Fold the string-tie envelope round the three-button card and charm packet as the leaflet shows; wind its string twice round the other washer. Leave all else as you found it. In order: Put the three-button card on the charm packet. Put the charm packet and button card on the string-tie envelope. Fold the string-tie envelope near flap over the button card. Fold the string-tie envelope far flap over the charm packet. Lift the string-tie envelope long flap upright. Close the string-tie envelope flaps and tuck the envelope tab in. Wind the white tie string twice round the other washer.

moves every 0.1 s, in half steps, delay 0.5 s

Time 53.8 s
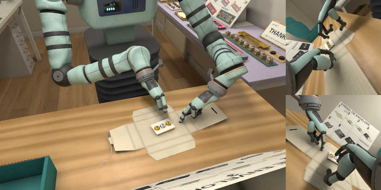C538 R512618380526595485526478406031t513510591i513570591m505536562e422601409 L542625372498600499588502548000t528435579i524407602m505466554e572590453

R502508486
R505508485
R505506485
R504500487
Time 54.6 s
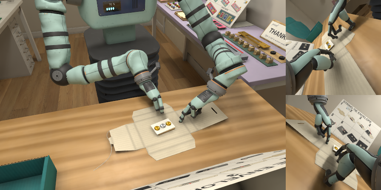C538 R511625384526596486527479406033t513507591i513570591m505536562e420601410 L542625373498600499587502548000t528435579i524408602m505466554e572590453

R505482481t501506498 Li503509502
R508486479t502507497
R508492477t502507497
R508498477t502505498e505490481 Li503508502
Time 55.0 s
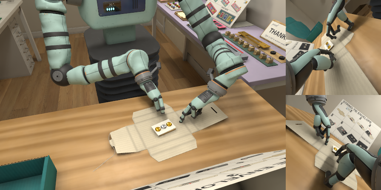C538 R512623382526596486527479406035t511505592i513570591m505536562e420601410 L542625372498600499587502548000t528435579i524408602m505466554e572590453

R508506477t501502499
R505504481
R503504484t501498500 Li502509503
R502508486t500498500
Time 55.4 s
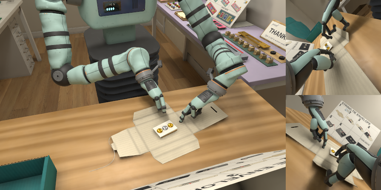C538 R513620379526595486527479406029t513511590i513570591m505536562e422600408 L542625372498600499588502548000t528435579i524409602m505466554e572590453

R504510489t500497500
R501506494t499497500 Li502508503
hold
Rt499498500
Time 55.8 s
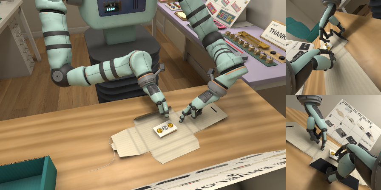C538 R515622374526595485526478406027t514513590i513570591m505536562e423599405 L542625372498600499588503548000t528435579i525408602m505466554e572590453

Rt499498500 Li502507502
Li501508502
hold
R503500496500494500500 Li501507502
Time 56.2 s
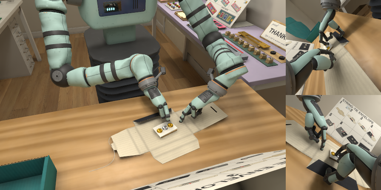C538 R515623373526595485526478406030t513510591i513570591m505536562e423598404 L542625372498600499588503548000t528435579i525408602m505466554e572590453

R508500487500482498500
R505492493500482498500
R494482509500490500500
R490484525e489502502
R487500528e488506508
R490514521e490506510
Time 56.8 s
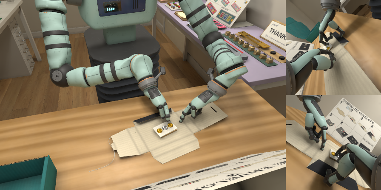C538 R516624372527595486530478407032t512508591i513570591m505536562e422596401 L542625373498600499588503548000t528435579i524408602m505466554e572590453

R494522509t500501500e495502507
R500520498e498500500
R504510489e503496492
R504508487 Li502507502
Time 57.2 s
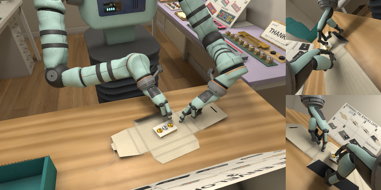C538 R515621375528595488536478409032t512508591i513570591m505536562e419597401 L542625372498600499588503548000t528435579i524408602m505466554e572590453

R504506487
R504504489
R504496491
R504488491
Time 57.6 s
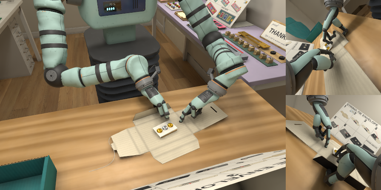C538 R514625376528595488536478409031t513509591i513570591m505536562e419597402 L542625373498600499588502548000t528435579i524408602m505466554e572590453

R504480489t499503499
R507478485t500504499
R508480479t500505498 Li503506502
R510486475t500506498
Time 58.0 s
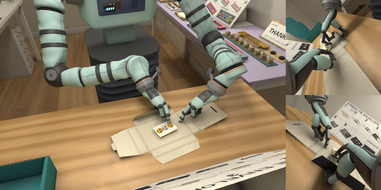C538 R515625375528595489537479409033t513507591i513570591m505536562e419596401 L542625373498600499588502548000t528435579i523408602m505466554e572590453

R511494473
R511502473
R508504479e507488485
R505502485e505490485
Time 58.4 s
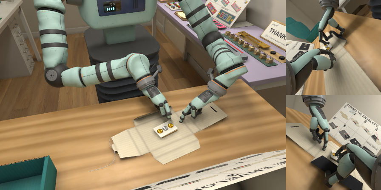C538 R516621373528595489537479409034t512507592i513570591m505536562e421595400 L542625373498600499588502548000t528435579i523408602m505466554e572590453

R504504487t500499500
R504506489
R502504490t500499500
R501504494t500499500
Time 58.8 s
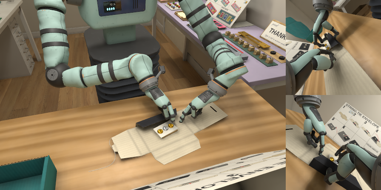C538 R518621368528595489536479409029t512512590i513570591m505536562e423593397 L542625372497600499588503548000t528435579i524408602m505466554e572590453

Rt500499500 Li503507501
hold
Rt501499500
hold
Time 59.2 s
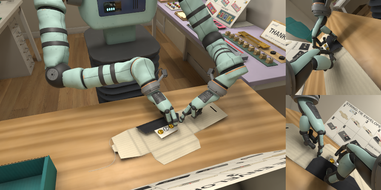C538 R519622365528595488536478409030t512511590i513570591m505536562e424592395 L542625372498600499588502548000t528435579i524407602m505466554e572590453

R495488505t501498500 Li503506502
R487466514t500498500 L499510504i503505502
R488454512
R498454500504498501500 L497510506
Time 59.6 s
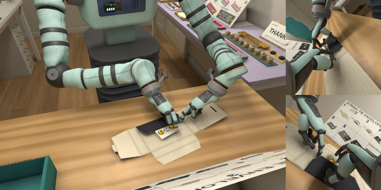C538 R520622365528595488536478409030t513510591i513570591m505536562e424592395 L542625372498600499588502548000t528435579i524408601m505466554e572590453

R511466473515490507500t500501500e520468465 Li503507503
R525484441528480515500e535440439 Li503507503
R534498423537476521500e552426434 Li503508503
R535506419541474519500 L497512504
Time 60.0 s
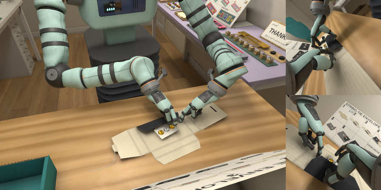C538 R518618366528595488536478409032t513509591i513570591m505536562e423593396 L542625372498600499588502548000t528435579i525407601m505466554e572590453

R530516424542476518500
R523528439538478517500
R518538454532480514500 Li502508503
R509540473517488507500
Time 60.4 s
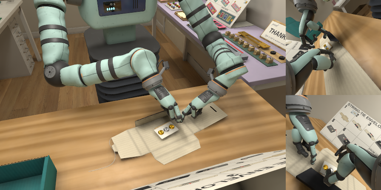C538 R522613358520598505547495412031t513509591i513570591m505536562e431582385 L542625372498600499588503548000t528435579i524407602m505466554e572590453

R499536492 Li501508503
R493522503 Li501507502
R490506512 Li501508502
R489504514
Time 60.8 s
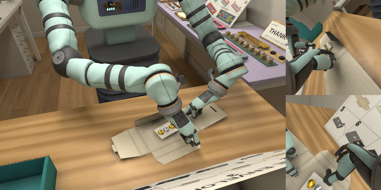C538 R528619344502593537560528425031t513509591i513570591m505536562e450566381 L542625372497600499588503548000t528435579i525407602m505466554e572590453

R492502511
R495496507
R495490507i500497501
R495484507
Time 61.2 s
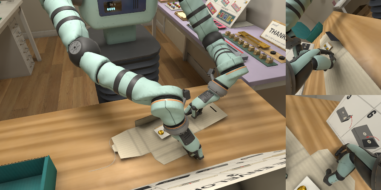C538 R528624343499591541562532428031t513509591i513570591m505536562e452566382 L542625372497600499588503548000t528435579i524407602m505466554e572590453

R494482509i501495500
R492482513i501494500
R491484517i501493500
R488490520i501491499
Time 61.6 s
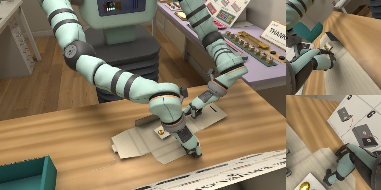C538 R528624344499591540562532428033t513509591i512573591m505536562e450568382 L542625372497600499588503548000t528435579i525407602m505466554e572590453

R488494524i501490499 Li500508503
R487502526
R486508524i501494501
R487512518i500499502 Li500509503
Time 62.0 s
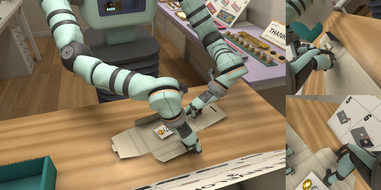C538 R527620345499592540562532428034t513509591i512575592m505536562e447568381 L542625372497600499588503548000t528435579i525407602m505466554e572590453

R489512516i500502502
R491512515i499503501
R492514513i499504501
R495508507i499504501
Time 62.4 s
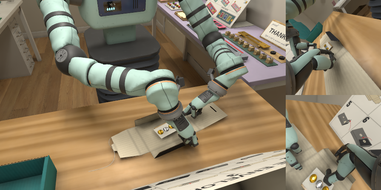C538 R525619350500592540562532428028t513509591i514564590m505536562e443572381 L542625373497600499588503548000t528435579i525407602m505466554e572590453

Ri499504500
Ri500504500
Li500509502
R500496500i500502500
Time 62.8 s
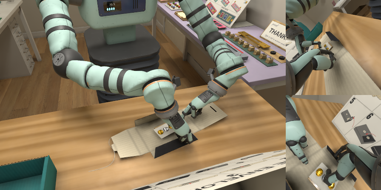C538 R523622353499591541562532428029t513509591i513565591m505536562e440574382 L542625373497600499588503548000t528435579i525407602m505466554e572590453

R504488491
R507482481i499501500
R510492477 Li499509503
R508508477i500499500 Li499510503
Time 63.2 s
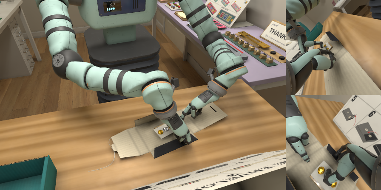C538 R523622354499591541562533428031t513509591i513569592m505536562e440574382 L542625373497600499588503548000t528435579i525407602m505466554e572590453

R504518487500500500500
R498524498
R495518507
R491506515m500501501
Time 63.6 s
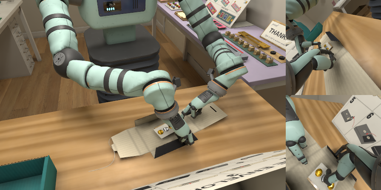C538 R524620351499591541562533429032t513509591i512571592m505536562e443572381 L542625372497600499588503548000t528435579i525408601m505466554e572590453

R491504515
R494502509 Li499511504
R495496505
R495490505i500498501 Li499510504
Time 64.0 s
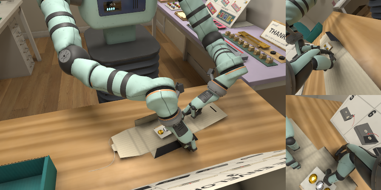C538 R525624348499591541562533429031t513509591i513569591m505536562e445572382 L542625373497600499588503547000t528435579i524408601m505466554e572590453

R494482509m500499500
R494478513i501496500 Li499509503
R491480517 Li499511503
R490486521i501493500
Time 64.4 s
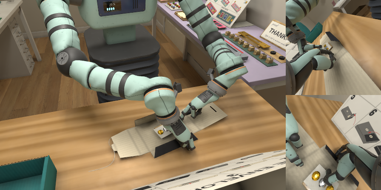C538 R524624350499591540562532428032t513509591i513571591m505537563e443573382 L542625373497600499588503547000t528435579i524408602m505466554e572590453

R488492524i501492500
R487498526i501492500 Li499508502
R488504524
R491504519 Li499509502
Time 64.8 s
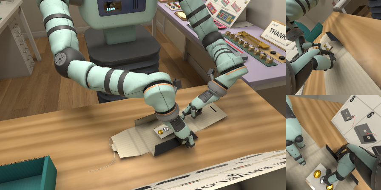C538 R523621352499591540562532428033t513509591i512574592m505536563e441573381 L542625372497600499588503547000t528435579i525408602m505466554e572590453

R491506515i500499500
R492508513
R494506509i500501500
R497504508 Li499510503
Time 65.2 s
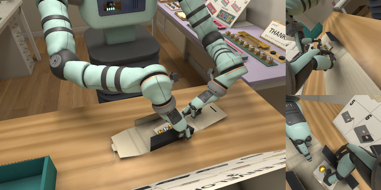C538 R521619356499591540562532428030t513509591i513567591m505536563e437576382 L542625373497600499588503547000t528435579i524408602m505466554e572590453

Ri500501500
R498500502i500501500
Ri500501500
Ri500502500
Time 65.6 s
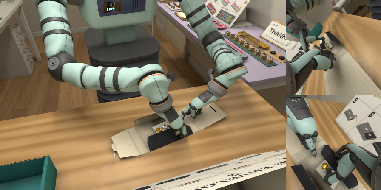C538 R520621359499591541562533428030t513509591i513567591m505536563e435577383 L542625373497600499588503547000t528435579i524408602m505466554e572590453

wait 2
R500500500i499501501 Li499510504
Ri499501501 Li499511504
Li499510503
hold
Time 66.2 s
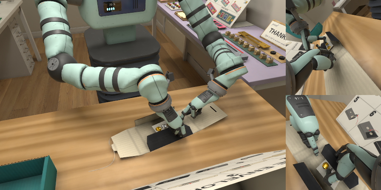C538 R519621360499591541562533429031t513509591i513569591m505536563e435578383 L542625373497600499588503547000t528435579i524408602m505466554e572590453

hold
R502480490t500505499i500495500
R505460481t501511499i501489500 L500508502
R503454482t501512500i501488500 L501488504
R495458491498496500500t500503500i500500499 L505468507
